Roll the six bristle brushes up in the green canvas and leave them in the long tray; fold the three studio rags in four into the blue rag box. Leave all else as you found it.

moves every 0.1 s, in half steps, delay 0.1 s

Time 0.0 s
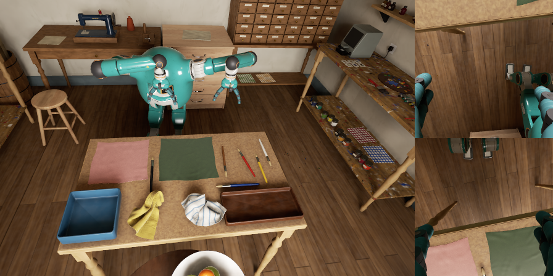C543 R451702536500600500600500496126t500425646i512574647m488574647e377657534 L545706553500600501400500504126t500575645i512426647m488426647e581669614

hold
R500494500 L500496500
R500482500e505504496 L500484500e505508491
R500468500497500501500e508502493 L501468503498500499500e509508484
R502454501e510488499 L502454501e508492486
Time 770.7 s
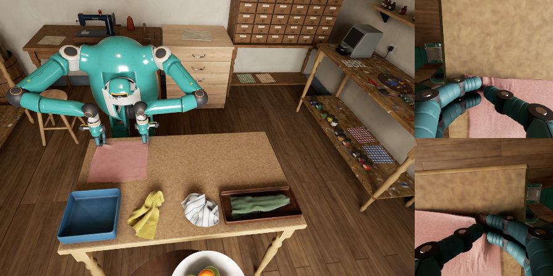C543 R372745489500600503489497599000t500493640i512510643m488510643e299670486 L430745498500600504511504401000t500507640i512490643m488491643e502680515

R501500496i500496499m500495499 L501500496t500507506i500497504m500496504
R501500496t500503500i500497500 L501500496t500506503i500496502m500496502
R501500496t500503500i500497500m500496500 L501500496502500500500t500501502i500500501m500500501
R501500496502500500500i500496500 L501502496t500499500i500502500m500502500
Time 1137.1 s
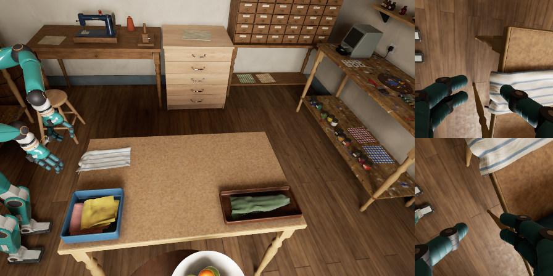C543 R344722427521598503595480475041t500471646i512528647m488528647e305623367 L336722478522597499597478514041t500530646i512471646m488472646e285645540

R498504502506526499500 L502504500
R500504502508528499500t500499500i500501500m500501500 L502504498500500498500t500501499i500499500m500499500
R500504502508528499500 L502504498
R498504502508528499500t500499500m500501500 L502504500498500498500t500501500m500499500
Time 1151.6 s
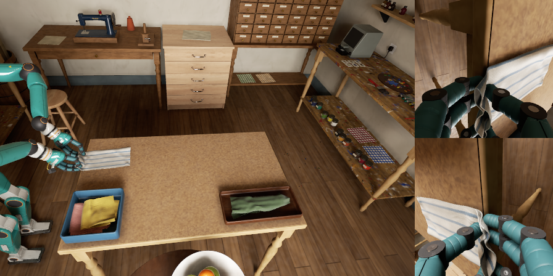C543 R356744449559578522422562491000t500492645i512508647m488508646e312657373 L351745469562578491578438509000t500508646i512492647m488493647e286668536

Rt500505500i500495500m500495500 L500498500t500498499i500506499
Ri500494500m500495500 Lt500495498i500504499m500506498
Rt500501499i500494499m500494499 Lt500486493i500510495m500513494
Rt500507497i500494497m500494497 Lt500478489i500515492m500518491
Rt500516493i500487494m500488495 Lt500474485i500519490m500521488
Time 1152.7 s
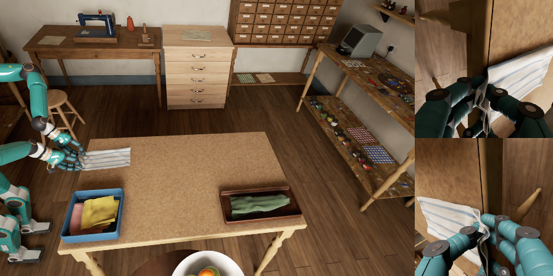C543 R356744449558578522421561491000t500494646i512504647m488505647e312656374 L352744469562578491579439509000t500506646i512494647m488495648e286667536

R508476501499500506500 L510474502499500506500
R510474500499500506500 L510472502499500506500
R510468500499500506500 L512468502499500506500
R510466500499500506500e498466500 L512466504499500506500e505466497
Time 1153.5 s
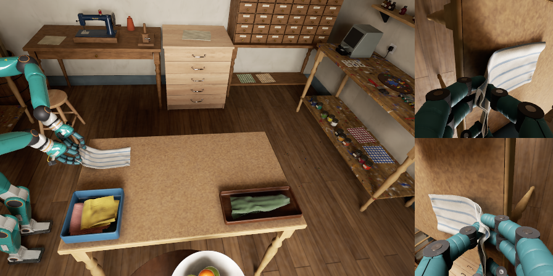C543 R359731449552583522417555490000t500494646i512504647m488505647e312645373 L356732470555583491583445509000t500506646i512494647m488496648e288657536

R516456502499500506500 L516456502499500506500
R518452503499500504500 L518452503
R518450503499500504500 L520450503499500504500
R518448503499500504500e494468501 L518448503499500504500
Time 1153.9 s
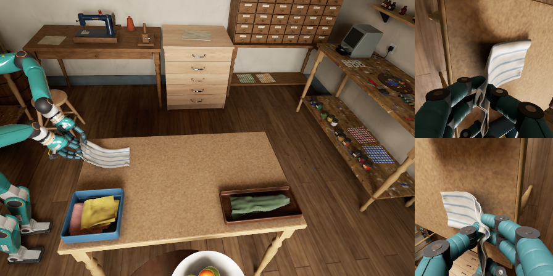C543 R363721449549585521415552490000t500494646i512504647m488505647e311640373 L360722471553585490585448509000t500506646i512494647m488496648e288651536

R516446502499500504500e494468501 L516446500499500504500
R514444502e492472499 L514444500
R512444502500500502500e492474497 L512444502500500502500
R508444501500500502500e492474497 L506442501500500502500
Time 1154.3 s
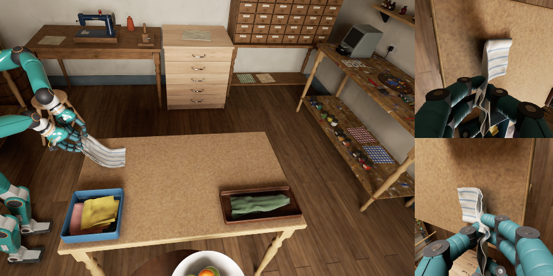C543 R366709450547586521414550490000t500494646i512504647m488505647e310633373 L363710471550586490586451510000t500506646i512494647m488496648e288645535

R502446500499500504500e493474495 L502446502
R500438500 L500440500500500502500
R496436499 L498438500e492464497
R494436499 L496436499
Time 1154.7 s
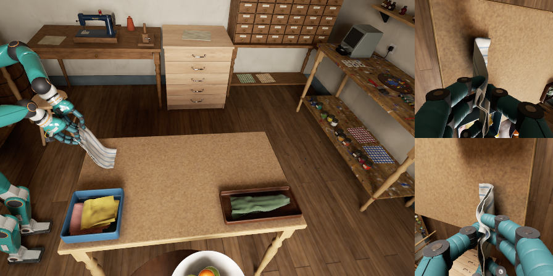C543 R367697450545587521413548490000t500494646i512504647m488505647e308627372 L363697471549587490587452510000t500506646i512494647m488496648e287639535

R494436499500500502500 L494434499500500502500
R494440499 L492440499
R492442499 L492440499
R490444498 L492444499
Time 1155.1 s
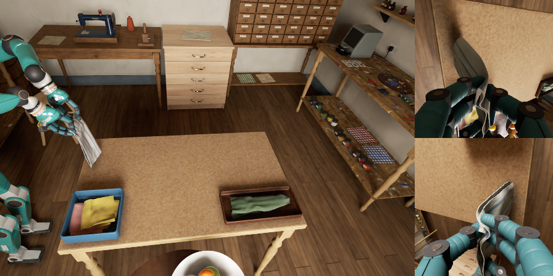C543 R365682449545587521412547490000t500494646i512504647m488505647e305620371 L362682471548587490588453510000t500506646i512494647m488496648e285631534

R488448498 L488446498
R486450498 L484450498
R480452497 L480452497
R476452498 L476452496
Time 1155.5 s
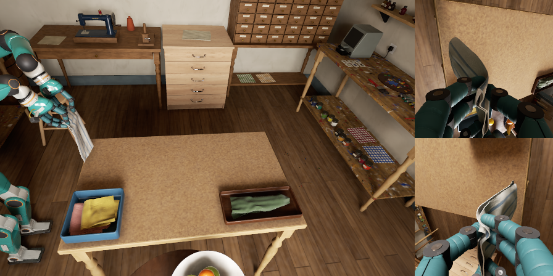C543 R362671449545587521412547490000t500494646i512504647m488505647e302615369 L359671470548587490588453510000t500506646i512494647m488496648e283625534

R474456498 L474454496
R476460496 L476460496
R480468497 L480468497
R484476498 L486476500
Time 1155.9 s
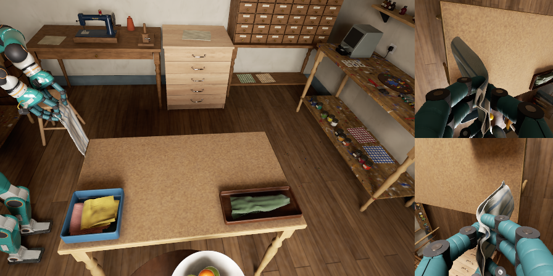C543 R357663448545587521412547491000t500494646i512504647m488505647e300612368 L354663470548587490588453510000t500506646i512494647m488496648e281622535

R492488499 L492488501
R498496500 L498496500
hold
hold
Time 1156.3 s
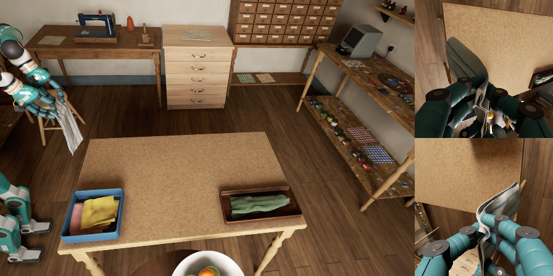C543 R356660448545587521412547491000t500494646i512504647m488505647e299610367 L352661470548587490588453510000t500506646i512494647m488496648e280620535

hold
hold
hold
hold
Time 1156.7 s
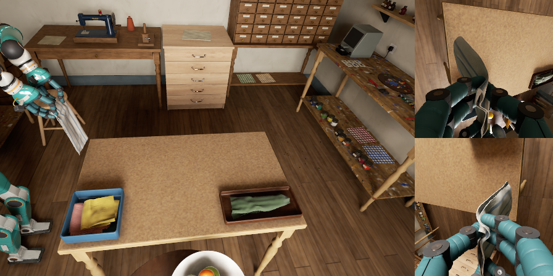C543 R356660448545587521412547491000t500494646i512504647m488505647e299610367 L353660470548587490588453510000t500506646i512494647m488496648e280620535

hold
hold
hold
hold
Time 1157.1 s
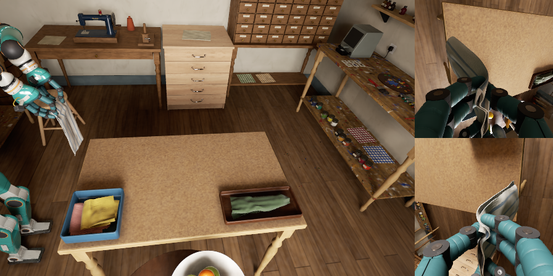C543 R356660448545587521412547491000t500494646i512504647m488505647e299610367 L353661470548587490588453510000t500506646i512494647m488496648e280620535

hold
hold
hold
hold
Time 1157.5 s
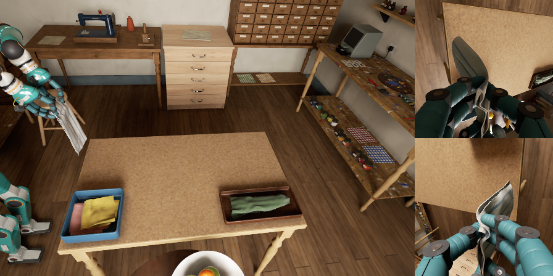C543 R356660448545587521412547491000t500494646i512504647m488505647e299610367 L353661470548587490588453510000t500506646i512494647m488496648e280620535

hold
hold
hold
hold
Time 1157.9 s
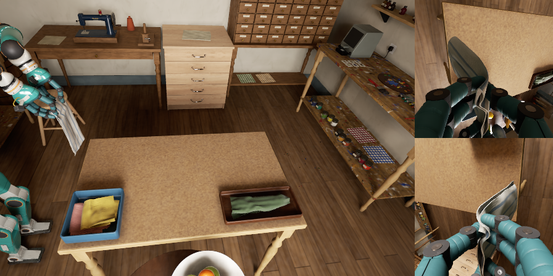C543 R356660448545587521412547491000t500494646i512504647m488505647e299610367 L353661470548587490588453510000t500506646i512494647m488496648e280620535

hold
hold
hold
hold
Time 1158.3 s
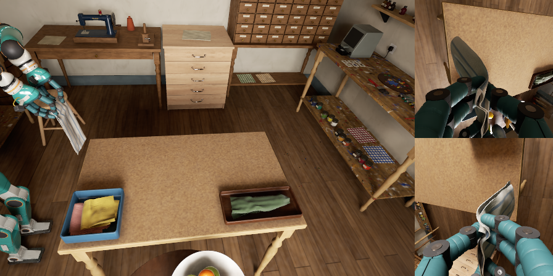C543 R356660448545587521412547491000t500494646i512504647m488505647e299610367 L353661470548587490588453510000t500506646i512494647m488496648e280620535

hold
hold
hold
hold
hold
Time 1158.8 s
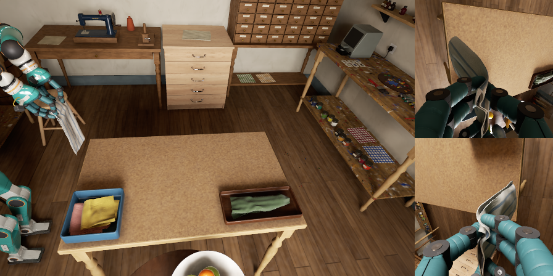C543 R356660448545587521412547491000t500494646i512504647m488505647e299610367 L353661470548587490588453510000t500506646i512494647m488496648e280620535

B501498500
B504495500
B507491499
B510487499
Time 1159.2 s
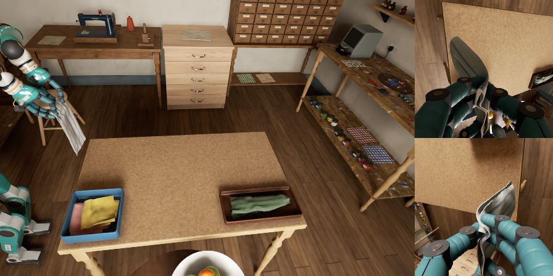C543 R356660448545587521412547490000t500494646i512504647m488505647e299610367 L353660469548587490588453510000t500506646i512494647m488496648e281620535

B513483499
B516479499
B519475498
B521472498
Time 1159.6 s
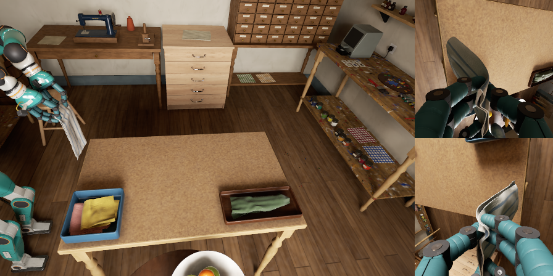C543 R363660441545587520412547491000t500494646i512504647m488505647e305610360 L359661463548587489588453510000t500506646i512494647m488496648e287620528

B523470498
B525468498
B526466497
B527464497
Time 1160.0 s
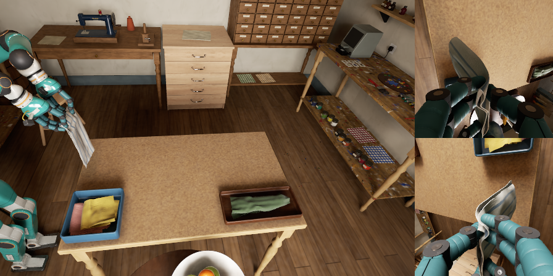C543 R374660428545587520412547491000t500494646i512504647m488505647e316610348 L371661450548587489588453510000t500506646i512494647m488496648e299620516

B528462498
B529461498
B529462497
B529462497
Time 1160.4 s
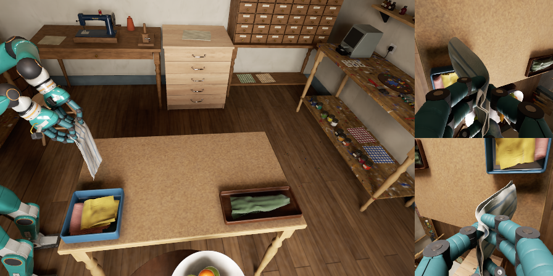C543 R388660413545587520412547492000t500494646i512504647m488505647e330610333 L386661434548587489588453509000t500506646i512494647m488496648e314620501

B529462497
B528463498
B527465498
B526467498
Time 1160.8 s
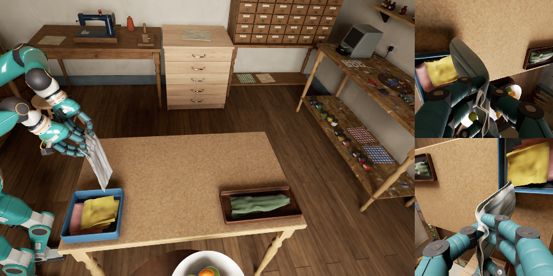C543 R403660397545587520412547493000t500494646i512504647m488505647e344610318 L400661418548587489588453508000t500506646i512494647m488496648e329620486

B524469498
B522471498
B519474498
B517477498
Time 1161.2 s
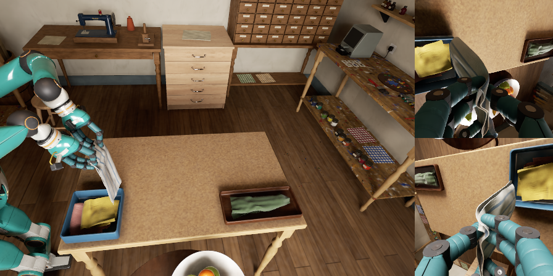C543 R415660384545587519412547493000t500494646i512504647m488505647e355610305 L413661405548587488588453508000t500506646i512494647m488496648e342620473

B515481498
B512485499
B509488500
B506492500
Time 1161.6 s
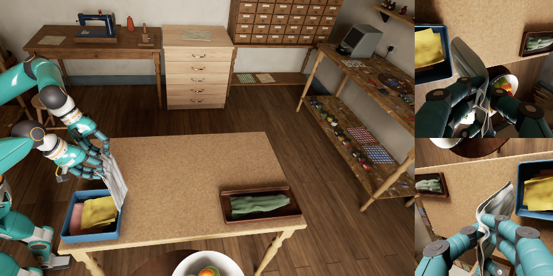C543 R423660374545587519412547494000t500494646i512504647m488505647e363610295 L421661396547587488588453507000t500506646i512494647m488496648e351620464

hold
hold
hold
hold
